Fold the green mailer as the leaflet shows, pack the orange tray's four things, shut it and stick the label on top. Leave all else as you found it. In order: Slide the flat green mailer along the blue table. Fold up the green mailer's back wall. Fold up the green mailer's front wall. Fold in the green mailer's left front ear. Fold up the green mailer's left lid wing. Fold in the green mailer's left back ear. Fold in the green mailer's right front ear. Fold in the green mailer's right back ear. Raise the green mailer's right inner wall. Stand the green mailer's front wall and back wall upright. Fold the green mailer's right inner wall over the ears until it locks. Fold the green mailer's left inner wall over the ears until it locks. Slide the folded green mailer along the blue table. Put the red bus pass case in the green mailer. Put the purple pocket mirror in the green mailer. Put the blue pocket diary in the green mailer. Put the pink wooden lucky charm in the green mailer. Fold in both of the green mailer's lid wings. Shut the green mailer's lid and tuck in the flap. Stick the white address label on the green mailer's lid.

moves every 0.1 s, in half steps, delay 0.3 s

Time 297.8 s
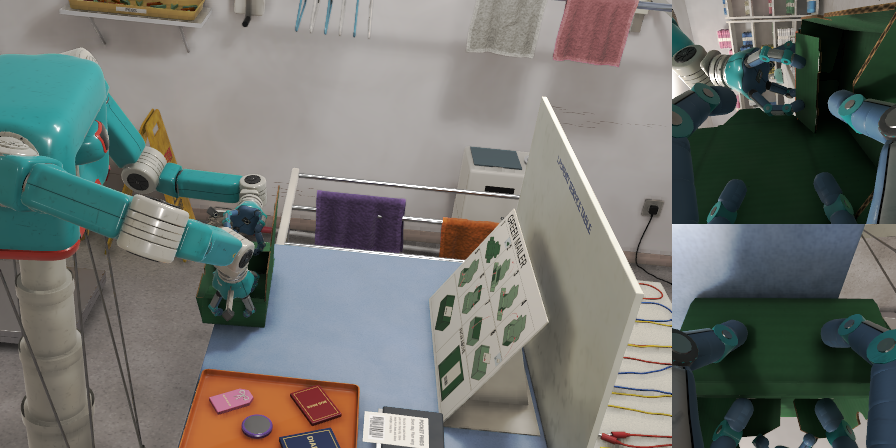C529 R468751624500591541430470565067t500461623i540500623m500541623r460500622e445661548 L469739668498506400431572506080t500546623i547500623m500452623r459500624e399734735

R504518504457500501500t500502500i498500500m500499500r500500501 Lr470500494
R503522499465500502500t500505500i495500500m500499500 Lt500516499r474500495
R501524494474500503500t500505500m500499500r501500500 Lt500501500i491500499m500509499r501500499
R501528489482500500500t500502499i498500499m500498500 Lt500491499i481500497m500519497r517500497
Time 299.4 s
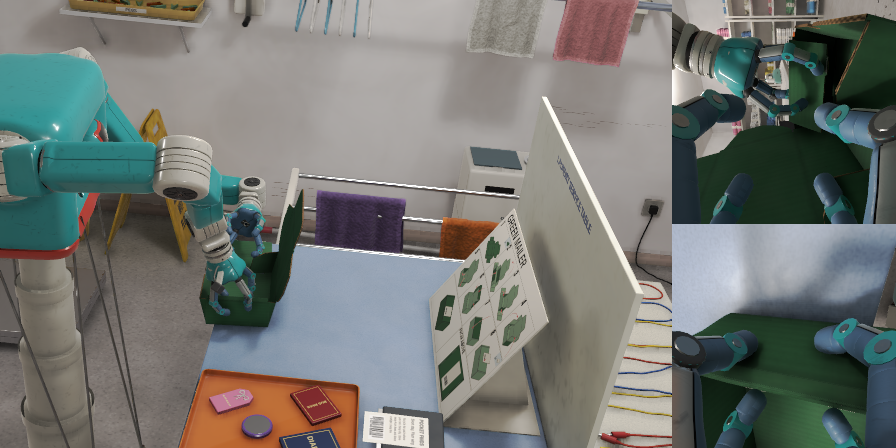C529 R470753625538592506435522573065t500469622i534500621m500547617r477500619e451651573 L468741668498506400430571506064t500535622i542500623m500458623r460500623e399734735

hold
hold
L499504502500500500500i501500500r498500500
Lt500509501m500499500r497500500
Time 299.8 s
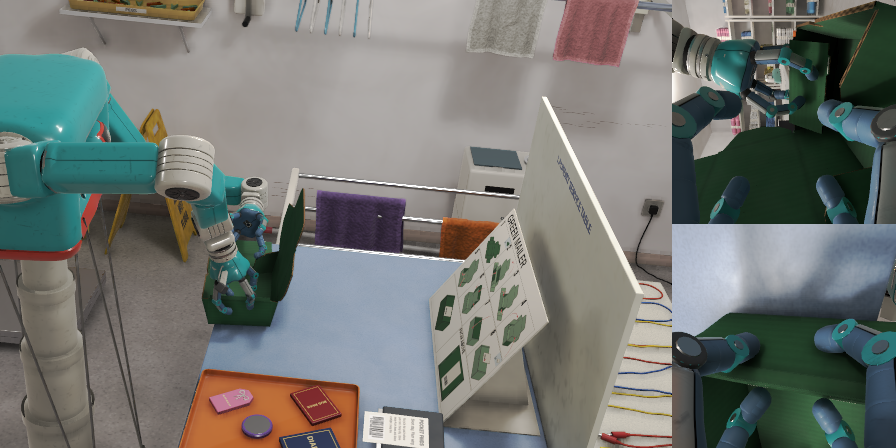C529 R471752626529595509433514573053t500471622i535500623m500537620r479500618e451649571 L469741668498506400429570506067t500537622i544500623m500456623r458500623e399734735

Li502500500
hold
Lt500509501m500499500
hold
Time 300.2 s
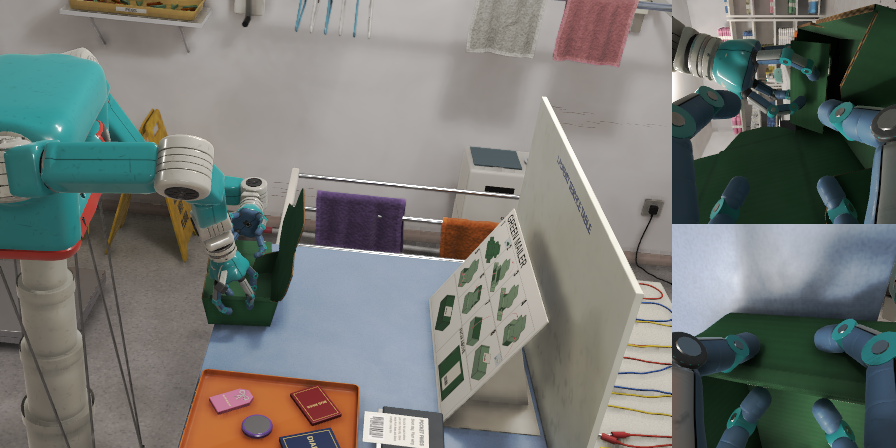C529 R471752626529595509433514573053t500471622i535500623m500537620r479500618e451649571 L469741668498506400429570505068t500537622i544500623m500456623r457500623e399734735

Li501500500m500499500r498500500
hold
Lm500499500
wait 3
Lt500509501
hold
hold
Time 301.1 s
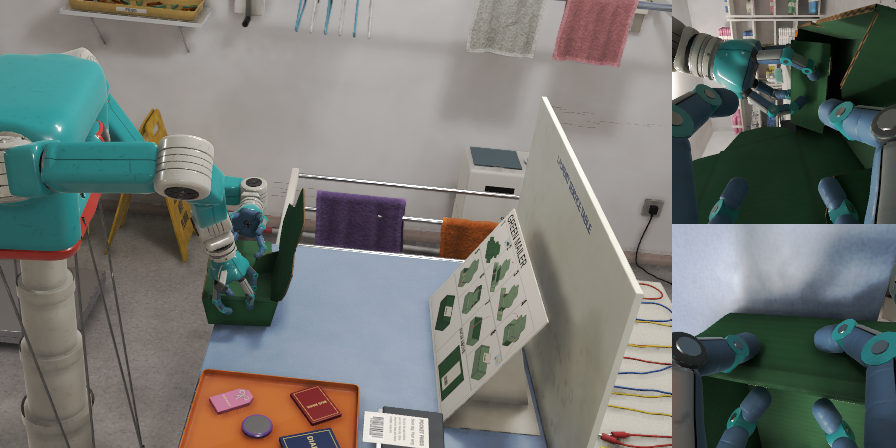C529 R471752626529595509433514573053t500471622i534500623m500537620r479500618e451649571 L469741668498506400429570505070t500538622i546500623m500454623r456500623e399734735

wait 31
Rt500516493m500472493r514500494
hold
hold
hold
hold
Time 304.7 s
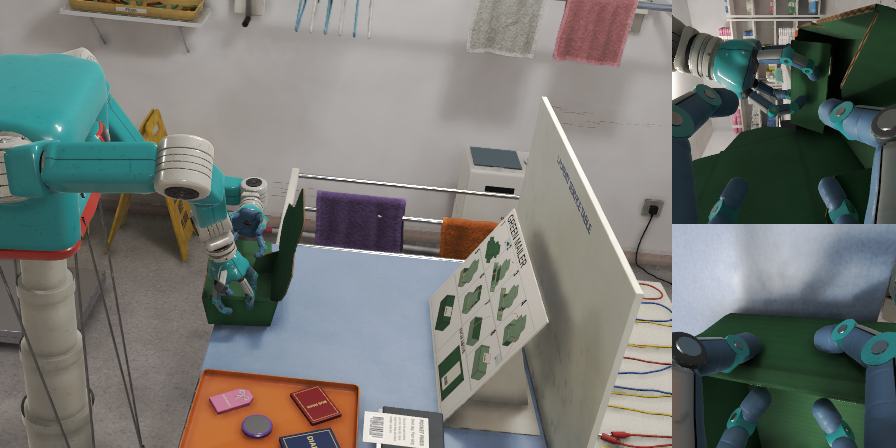C529 R471752626529595509433514573053t500471622i534500623m500537620r479500618e451649571 L469741668498506400429570505070t500538622i546500623m500454623r456500623e399734735

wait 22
Ri469499487r514499493
hold
hold
hold
L496500503
L498494504503500499500
L500488504503498499500t500508500
L504480502505496498500t500506500
L509478500508492497500t500504500
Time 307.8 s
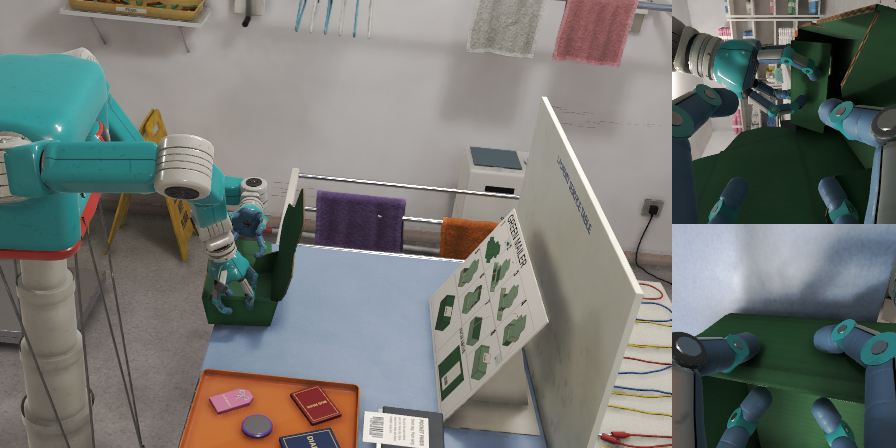C529 R471752626529595509433514573053t500470622i534500623m500537620r479500618e451649571 L469741668498506400429570505071t500539623i546500623m500454623r455500623e399734735

L513478496509490496500
L512484495508490497500
L509488496505492498500
hold
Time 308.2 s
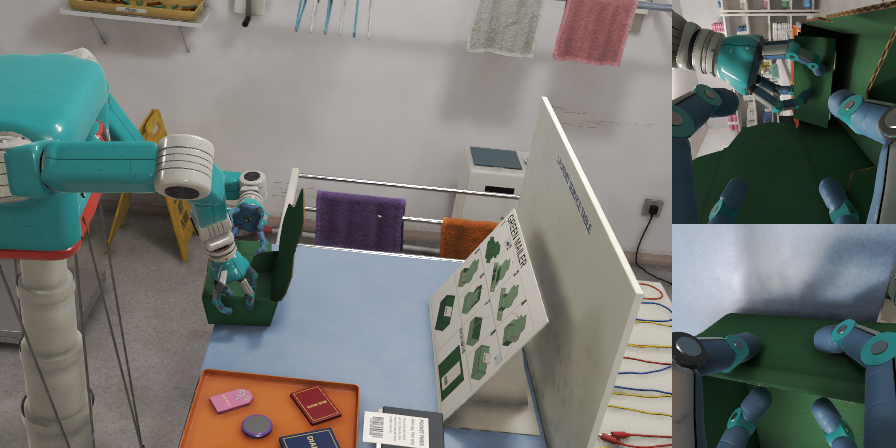C529 R471752626529595508433514573053t500470622i534500623m500537620r479500618e451649571 L470738669503511401430571506078t500546623i546500623m500454623r455500623e398734737

Ri469499487r514499494
Ri469499487r514499494
Ri469499486r514499493
Ri469499486r514499493
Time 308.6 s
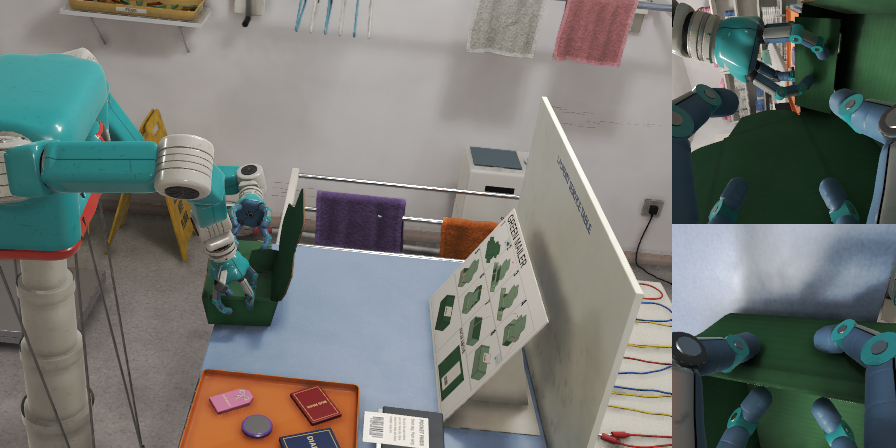C529 R471752626529595508433514573053t500470622i534500623m500537620r479500618e451649571 L472736668507514401430571505078t500546623i546500623m500454623r455500623e398734737

Ri469499486r514499493
Ri469499487r514499494
Ri469499487r513499494 L500500500
Ri469499487r513499494
Ri469498487r513499494 L500498500
Ri469498487r513498494
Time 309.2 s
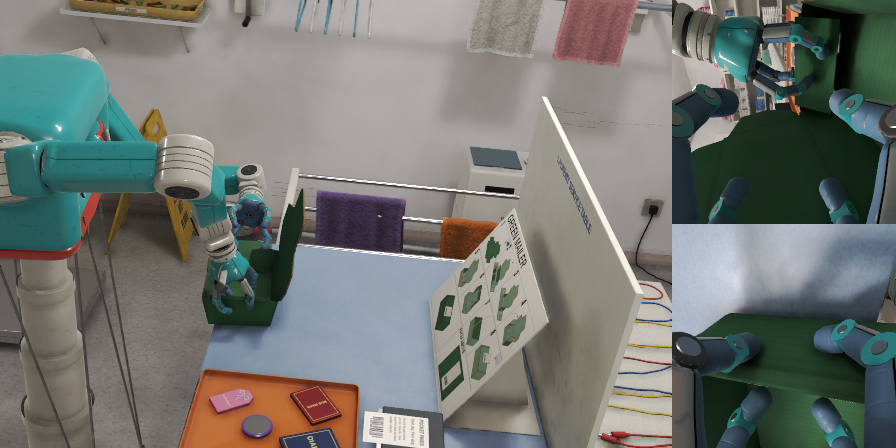C529 R471752626529595508433514573053t500470622i534500623m500537620r479500618e451649571 L472736668507514401430571505078t500546623i546500623m500454623r455500623e398734737

Ri469498487r513498494
R500498500500500500500i469498487r513498494
Ri469498487r513498494
Ri470498486r514498493
Ri469498486r512498495
Ri469498486r512498495
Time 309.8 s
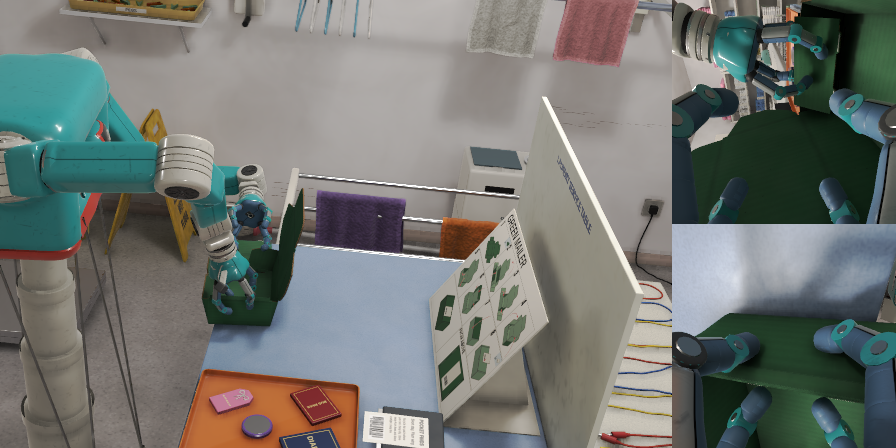C529 R471752626528595511433512573051t500471622i534500623m500535621r480500618e451649570 L472736668507514401430571505078t500546623i546500623m500454623r455500623e398734737

R498498499500500500500i469498486r512498495
Ri469498486r512498495
R500498500t500516494i469498486r512498495
Ri469498486r512498495
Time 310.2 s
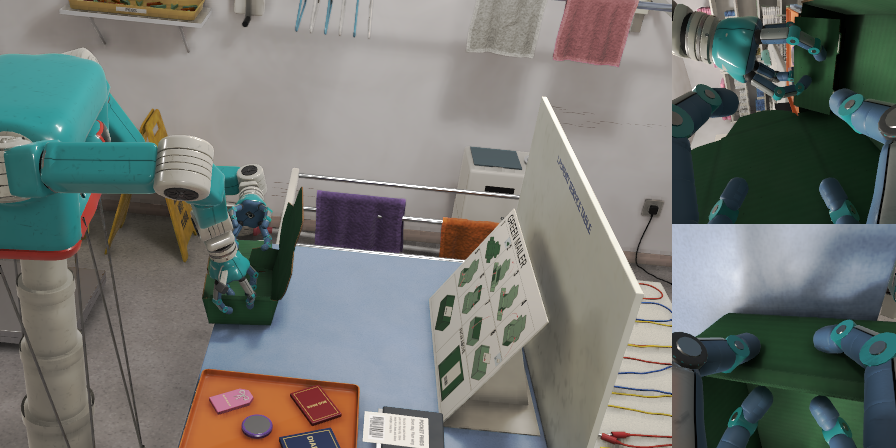C529 R471752626528595511433512573050t500471621i534500623m500535621r480500617e450649569 L472736668507514401430571505078t500546623i546500623m500454623r455500623e398734737

R497498501500500500500i469498486r512498495
R498498499i469497486m501475492r512497495
Ri469497486m501475492r512497495
Ri470497486m501478493r510497496
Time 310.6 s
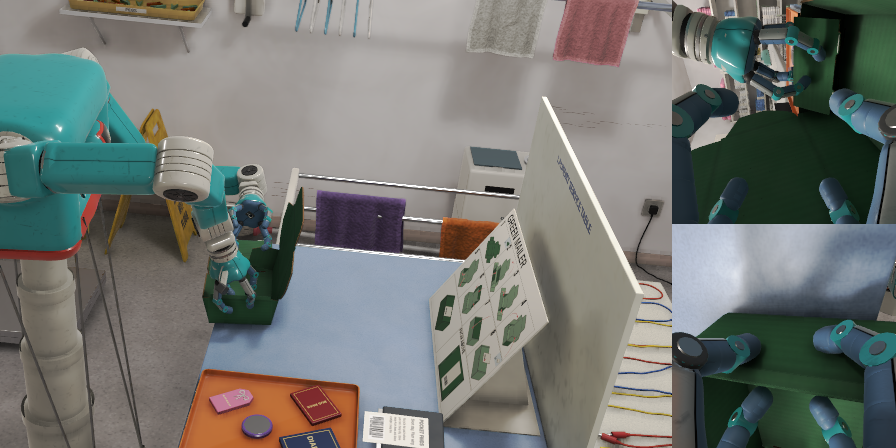C529 R471752626528595512433510573050t500471622i534500623m500534621r480500617e450649569 L472736668507514401430571505078t500546623i546500623m500454623r455500623e398734737

Ri470497486m501479493r510497496
Rt500511496i478498492m501485496r507498498
Rt500503499i493499498m500495499r502499499 L500498500501500503500
Rt500499500i501500500m500501500r499500500
Rt500498500i502500500m500502500r498500500 L500498500
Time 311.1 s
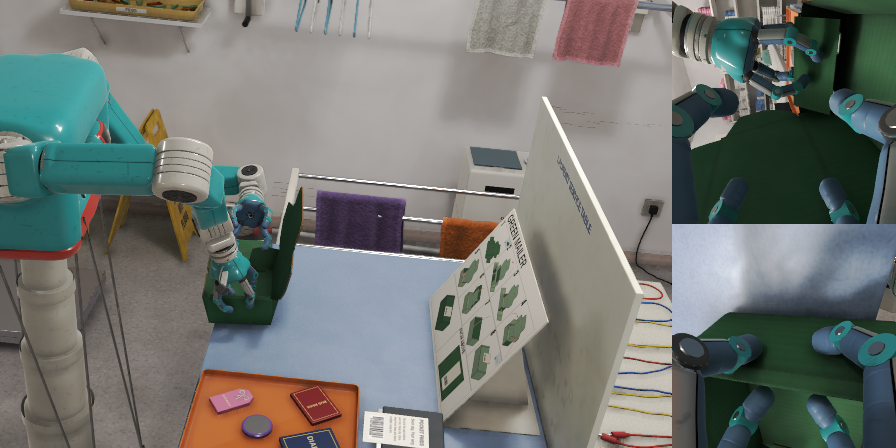C529 R471752626528595514433509573046t500472622i533500623m500532621r482500617e450649568 L472736668507514401430571505078t500546623i546500623m500454623r455500623e398734737

Rt500497500i503500500m500504501r496500501
Rt500495500i504500500m500505501r493500501
Rt500494500m500508502r488500504
Rt500494501i503500500m500509503r487500505
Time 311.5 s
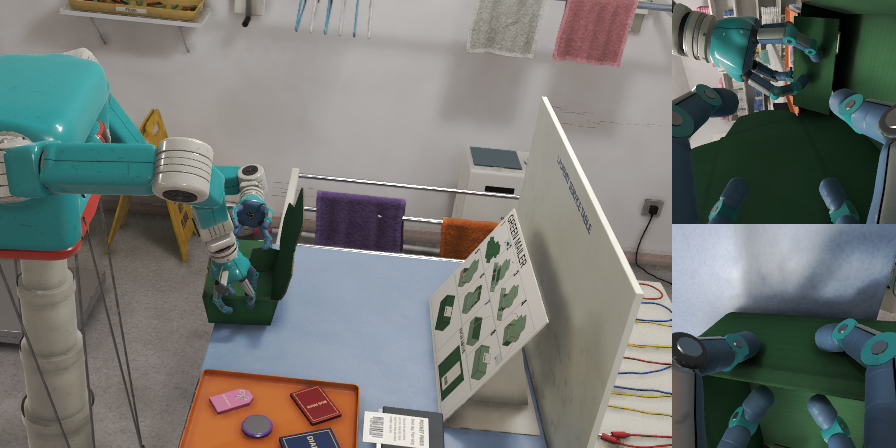C529 R471752626528595513433510573050t500469622i536500623m500533620r480500617e450649569 L473736668507514401429571505078t500546623i546500623m500454623r455500623e399734737

Rt500497501i500500499m500508503r488500505
Ri499500500m500507502 L498496499
Rr495500501
hold
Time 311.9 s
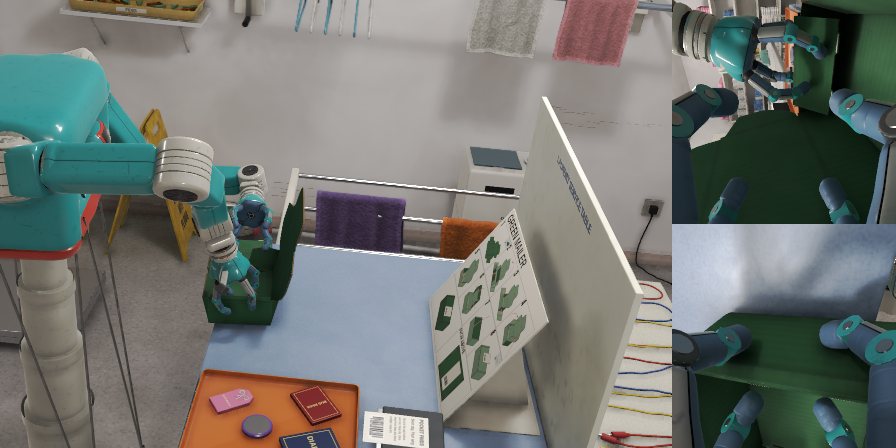C529 R471752626528595512433510573065t500463623i539500623m500541623r467500622e450649569 L473736668507514401429571505078t500546623i546500623m500454623r455500623e399734737

Rm500501500
Rm500499500
Rm500498500
R496502498m500497500 L498496499499498502500
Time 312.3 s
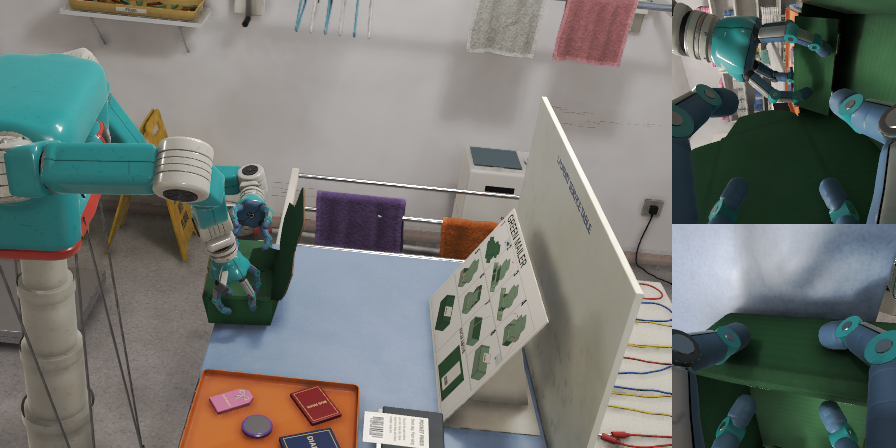C529 R471752626528595512433510573069t500463623i538500623m500545624r463500623e450649569 L473736668507514401429571505078t500546623i546500623m500454623r455500623e399734737

R496510496501498503500 L500496500500498504500
R496512494502496510500m500496499 L502498501498498508500
R499508493503496513500 L504500502499498511500
R500504496503496515500 L504500502498496513500
R498502495503494517500m500497500 L503500504498496513500
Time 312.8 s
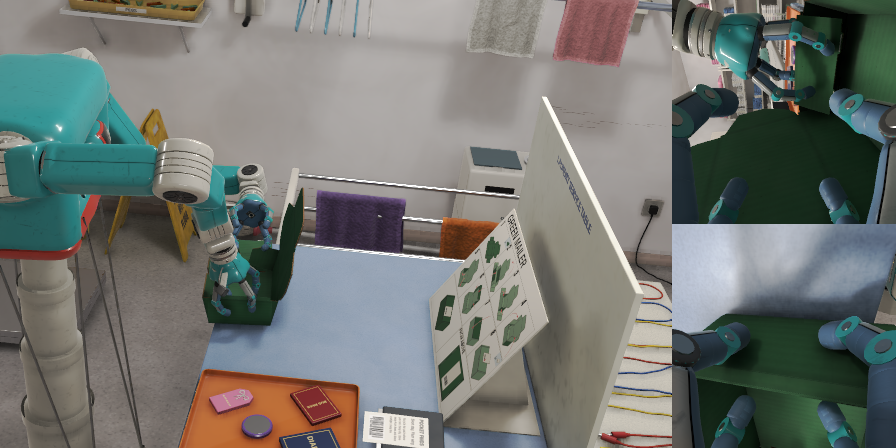C529 R470753626525596514431507572067t500463623i538500623m500543623r463500623e450650568 L473736668508514401427568504078t500546623i546500623m500454623r455500623e399734737

R499502497503492515500m500496500 L501502503499498511500
R499500497503494515500e500506496 L496506503501502507500
R499500497503494515500 L490508502500504504500
R499500497503494515500m500496500 L484510501499506506500
